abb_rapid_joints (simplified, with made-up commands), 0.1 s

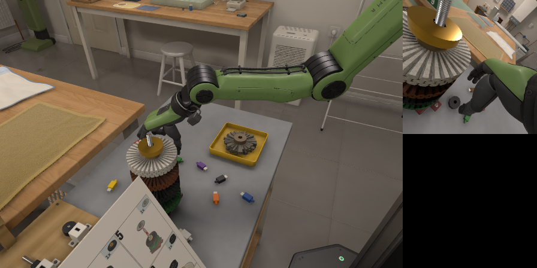R joints 20 14 76 -60 21, 600 -302 104, 2 -1 -100, 93 -37 2, 66, tips 15 6 125, 23 87 126, 6 87 126, -10 40 66. Torso joints 852. Camera 604 251 594, -15 -76 -63, -98 21 -1
MoveAbsJ [20.0,13.9,75.9,-60.3,21.2], v10, fine, tool0;
g_MoveTo 65.7;
Set_thumb [14.8,6.3,125.0];
Set_index [23.4,87.0,125.8];
Set_middle [6.1,87.0,125.6];
Set_ring [-9.8,40.3,66.2];
Set_torso [851.9];

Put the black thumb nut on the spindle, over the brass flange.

MoveAbsJ [19.8,13.6,67.5,-51.1,21.0], v400, fine, tool0;
g_MoveTo 65.8;
Set_middle [6.1,87.1,125.6];
Set_ring [-9.8,40.3,66.3];
